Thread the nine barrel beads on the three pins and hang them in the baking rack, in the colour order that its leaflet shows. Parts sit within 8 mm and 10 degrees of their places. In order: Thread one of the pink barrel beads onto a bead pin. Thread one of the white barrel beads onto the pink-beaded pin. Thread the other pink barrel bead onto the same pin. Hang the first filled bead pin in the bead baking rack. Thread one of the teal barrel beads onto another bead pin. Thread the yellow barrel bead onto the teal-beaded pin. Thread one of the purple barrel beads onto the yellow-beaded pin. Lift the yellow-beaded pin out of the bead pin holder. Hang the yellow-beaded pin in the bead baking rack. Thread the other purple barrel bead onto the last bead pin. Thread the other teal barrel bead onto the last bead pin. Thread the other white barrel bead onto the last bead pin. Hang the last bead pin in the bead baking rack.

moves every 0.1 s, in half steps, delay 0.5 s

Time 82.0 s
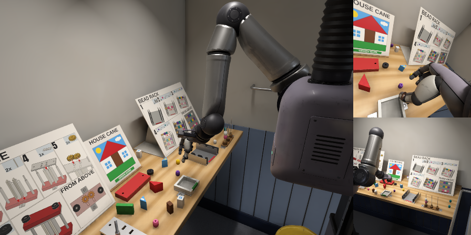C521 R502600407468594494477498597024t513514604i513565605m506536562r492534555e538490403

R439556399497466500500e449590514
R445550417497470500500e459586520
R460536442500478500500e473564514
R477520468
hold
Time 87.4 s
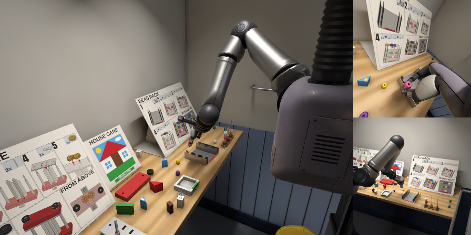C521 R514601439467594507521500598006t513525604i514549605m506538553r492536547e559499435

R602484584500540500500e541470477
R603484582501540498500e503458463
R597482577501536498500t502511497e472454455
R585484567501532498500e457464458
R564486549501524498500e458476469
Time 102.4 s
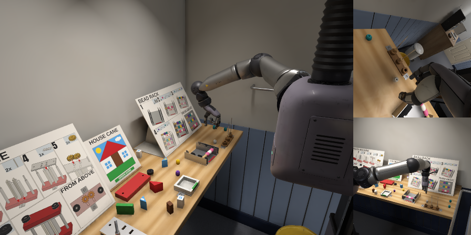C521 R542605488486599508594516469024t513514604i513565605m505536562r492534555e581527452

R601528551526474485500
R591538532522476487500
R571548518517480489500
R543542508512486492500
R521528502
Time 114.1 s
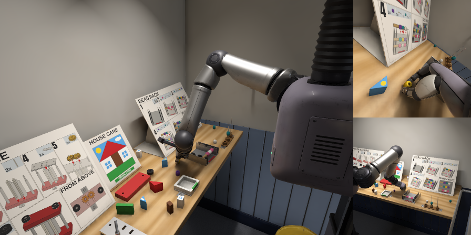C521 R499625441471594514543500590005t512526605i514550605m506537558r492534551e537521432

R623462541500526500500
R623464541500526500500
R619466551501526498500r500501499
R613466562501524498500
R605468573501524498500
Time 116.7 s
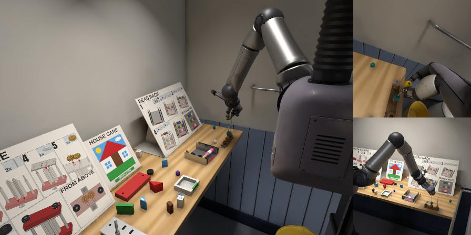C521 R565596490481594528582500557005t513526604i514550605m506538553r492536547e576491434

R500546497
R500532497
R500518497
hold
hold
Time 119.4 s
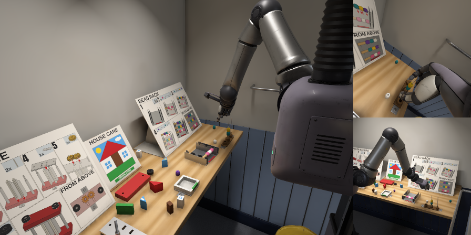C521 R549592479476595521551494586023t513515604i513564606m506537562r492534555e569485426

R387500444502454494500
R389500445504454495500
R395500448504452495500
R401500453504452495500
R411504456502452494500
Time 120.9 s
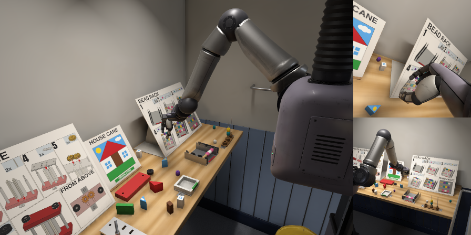C521 R485596449477597503458487590023t513515604i513564606m506537562r492534555e541494415

hold
R500498497
hold
R489502504
R473510514
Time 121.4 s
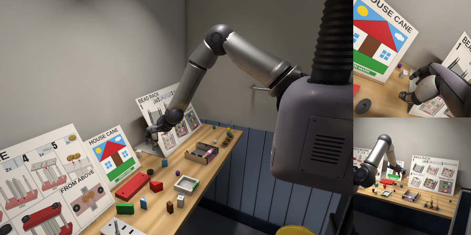C521 R469606441480598499437488577023t513515604i513564606m506537562r492534555e533503415

R453522528
R434530538
R426534545
R426536545
R431534541
R438532536
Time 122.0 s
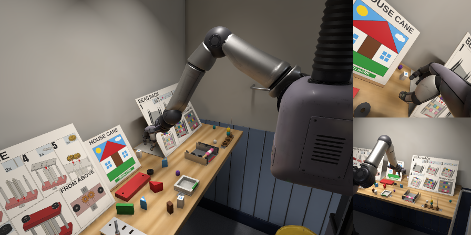C521 R467607442480598499437488576023t513515604i513564606m506537562r492534555e532504415

R444528532
R451526527
R460518516
R475510505
hold
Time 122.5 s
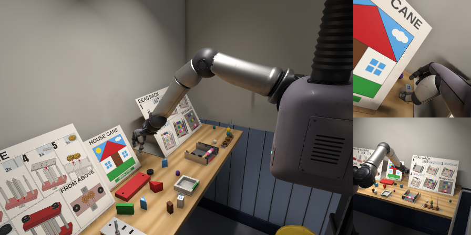C521 R452615452480598498437489577023t513515604i513564606m506537562r492534555e522519411

hold
hold
hold
hold
hold
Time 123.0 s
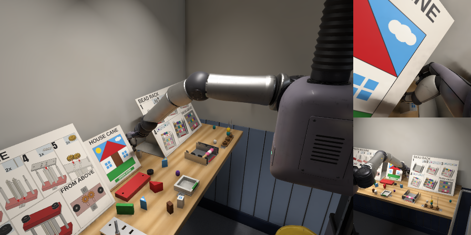C521 R444619457480598498436489576023t513515604i513564606m506537562r492534555e517535404

hold
R504496498
hold
hold
R501498498
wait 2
R496514502t500503500i500497500
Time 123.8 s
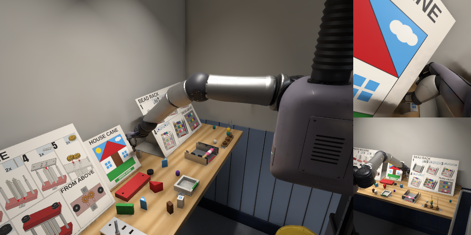C521 R443619457480598499436488576023t513515604i513564606m506537562r492534555e517536404

R490530505t500505499i500494499
R490538505t500502500i500498500
R492534504
R496522499i500501500
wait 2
R501498498
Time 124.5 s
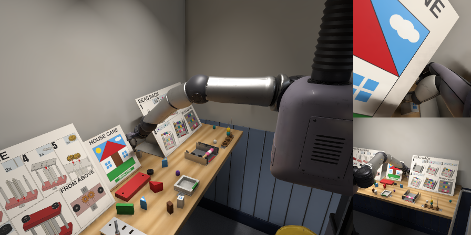C521 R443621457480598499436488576019t513517604i513561605m506537562r492534555e517539404

hold
hold
Rt500505500i500495500
hold
Rt500505500i500495500
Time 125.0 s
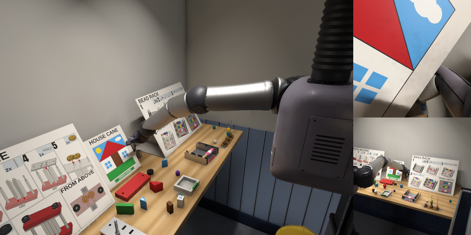C521 R442626458480598499436488576019t513517604i513560605m506537562r492534555e517546403

Rt500505500i500495500
Ri500495500
Rt500504500i501495500
Rt500501500i500499500
Rt500505498i501495498
Rt500509497i501491497m500500497r500500498
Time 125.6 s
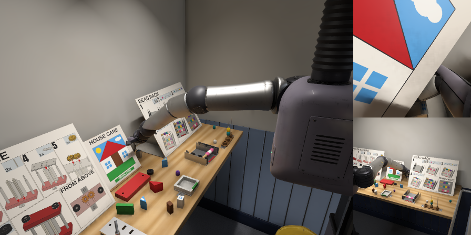C521 R442626458480598499436488576011t513523605i513555605m506537562r492534555e517546404

Rt501511496i502489496
Rt501511497r500500497
Rt501509498i501491498m500500497
Rt501505499i500495499r500500498
Rt501504499i500496499m500500497r500500498
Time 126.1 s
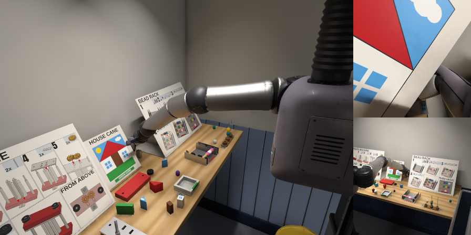C521 R442626458480598499436488576007t513525604i513552605m506537562r492534555e517546404

hold
Rr500501499
hold
hold
R504480498
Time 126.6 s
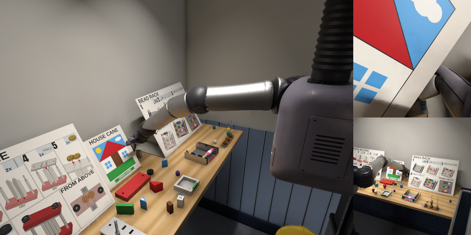C521 R442626458480598499436488576006t513526604i513551605m506537557r492534552e517546404

R508464496
R514450493
R520446488
R531450482500500500500
R543454471
R555458460e543396552
R563456451t501505499e553398555
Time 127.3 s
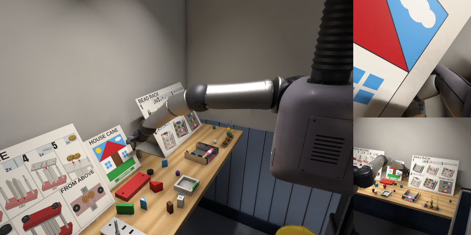C521 R442624458480598499437488576006t513525604i513552605m506537556r492535550e517543404

R575454443t501507498i501494498r500500499
R587452440t501508498i501493498m500501499r500501498
R598452449500500500500t501509498i501492498m500501498
R602456466500506500500t501510497i501491497r500501498
R596466492500518500500t502511497i502490496m500500498
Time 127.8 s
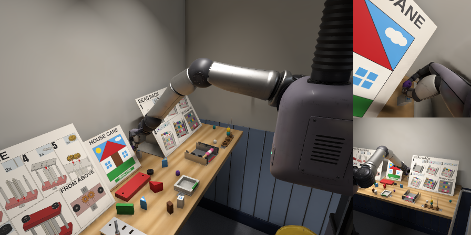C521 R449615454480598499437488577006t513525604i513552605m506537556r492535550e520524409

R586476515498532499500
R583482538498544499500t501510497
R583484554498548499500
R586484562500548500500
R589482565500548500500
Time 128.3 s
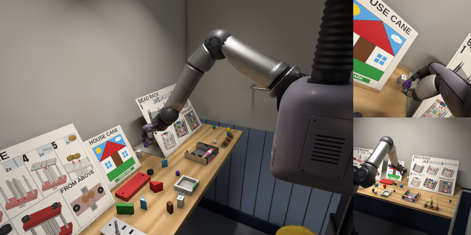C521 R465606445479598500437487577006t513526604i513551605m506538555r492536548e534505418

R589484562500548500500i501492498
R589484559501548498500t501508498i501493498
R590486555501548498500t501509498i501491498
R591486551501548498500t501508498i501492498e523486507
R593488548500548500500t501507498i501493498
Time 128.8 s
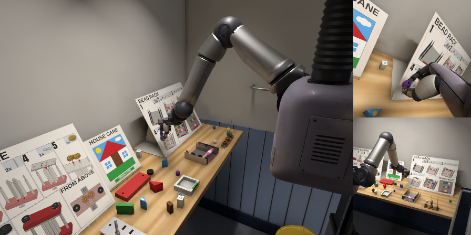C521 R483601451480598504458488590005t514526604i514551605m506538553r492536547e540497419

R595488546500548500500t500505498i501494498
R596490544500550500500t500504499i501496499m500500501r500500501
R597490543501548498500i500496499m500500502
R598492539500548497500r500499502
R598492539500548497500m499500502
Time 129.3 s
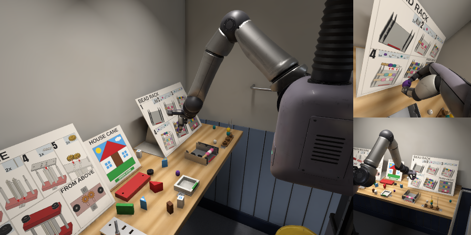C521 R503598465482598511494488599006t514526604i513551605m506537553r492536547e545493420

R600492537500548500500
R598492536500548500500
R599492534500548500500
R601492533501548498500
R602494531501548498500
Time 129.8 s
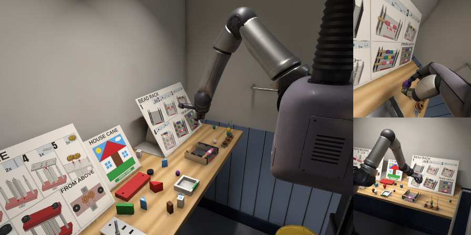C521 R524596475487598516529488595006t514526604i513552605m506537554r492536548e551491422

R600494530501548498500
R596494529500546500500
R586496525500540500500
R560496516500526500500
R530498507500514500500
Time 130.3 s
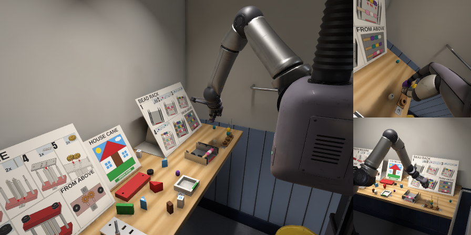C521 R545595483493598519560488579006t514526604i513552605m505537556r492535549e557490426

hold
hold
hold
hold
hold
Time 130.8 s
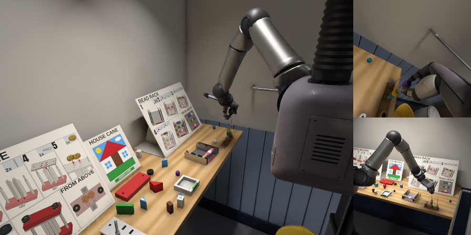C521 R564594489499598520581488558006t514526604i513552605m505537556r492535549e564491430

hold
R497498497
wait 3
R500502497
R501508496t499504499
R501512496
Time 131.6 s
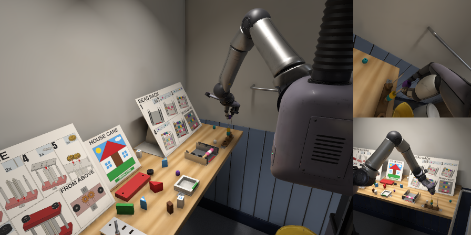C521 R565594490500598520582488556006t514526604i513552605m505537556r492535549e564491431

R501516496
R500520497
R500526497
R501538498
R501548498
R500544500
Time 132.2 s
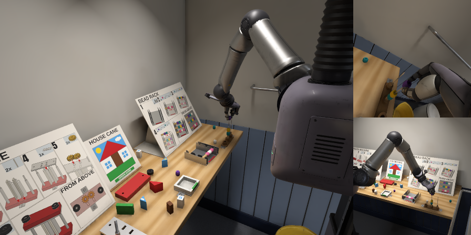C521 R565596489500598520582488556006t513526604i513552605m505537556r492535549e564492431

R498534499
hold
R500506497
hold
hold
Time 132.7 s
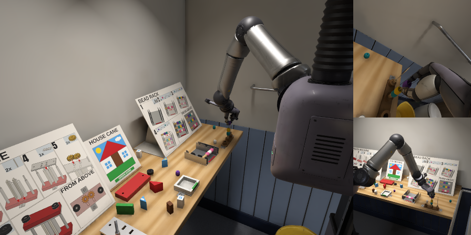C521 R565602489500598520582488556006t512526604i513552605m505537556r492535549e561496434

R501500498t500502499i500498499
Rt499500500i500499500
Rt500499500i500502500
Rt500497500i500503500
R500496497t501496500i500504500
R500498497502500501500t501492500i500508500m500500501r500500502
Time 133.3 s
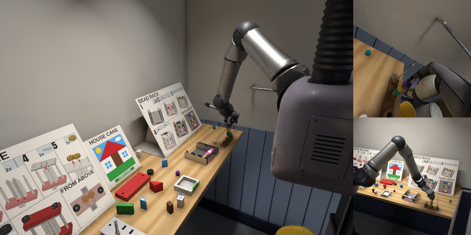C521 R565606489500598520582488556006t512526604i513552605m505537556r492535549e559500436

R503504497512496510500t500494500m500499503r500499504
R507512495522492521500m500499503r500499504
R511518491528488529500m500500504r500499503
R510520488530486536500m500500504r500500502
R510522488531486537500
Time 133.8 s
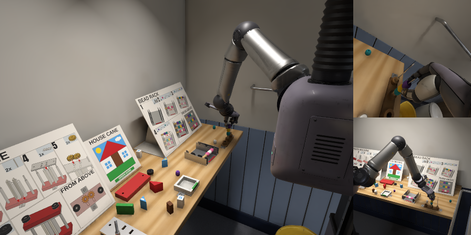C521 R565607489500598520582488556011t512523604i513555605m505537556r492535549e559500436

R508522491532484540500r500500501
R505522491533484538500
R503522490533484538500
R503522490533486538500
R505522491533486538500
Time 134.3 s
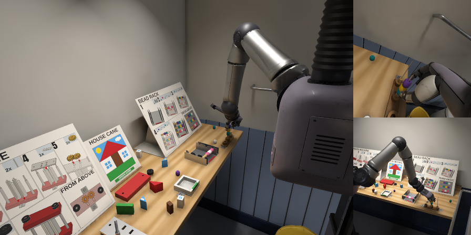C521 R566609489486593534580491559020t512517604i513562605m505537561r492534554e560501437

R506522492533486538500e575578532
R508522494533484538500
R508522494534484537500
R505522494533486536500
R500528497525488529500
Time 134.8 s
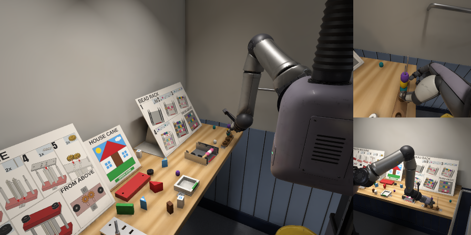C521 R567614488456573552574498567020t512517604i513562605m505536562r492534555e577510447

R495532503517492520500
R495524506509496511500
hold
hold
hold
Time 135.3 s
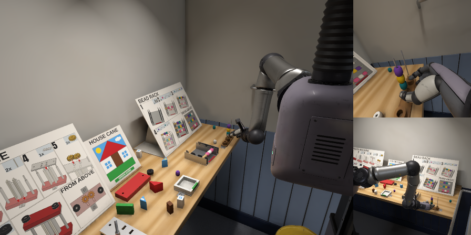C521 R568618487434546560567500574020t512517604i513562605m505536562r492534555e592527452

hold
R494502500t500504500i499496500
R493502502t500505500i499495500
R493502502i500495500
Rt500504500i500494500
Rt500504500i500494500
